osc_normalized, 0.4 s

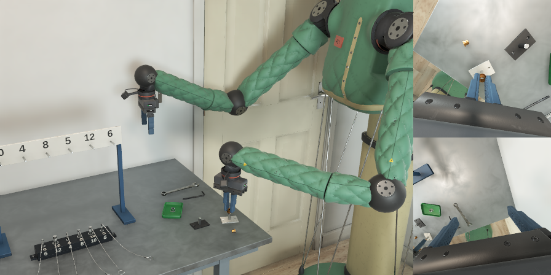R 869 -267 237, 0 0 -100, 0 -100 0, 110. L 673 147 50, 1 0 -100, 63 -78 0, 13. Camera 1254 1521 901, -31 -88 -36, -94 33 1

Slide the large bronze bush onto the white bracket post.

[0.000, 0.000, 0.000, 0.000, 0.000, 0.000, -1.00, -0.001, 0.004, -0.018, 0.000, 0.000, 0.000, 0.99]
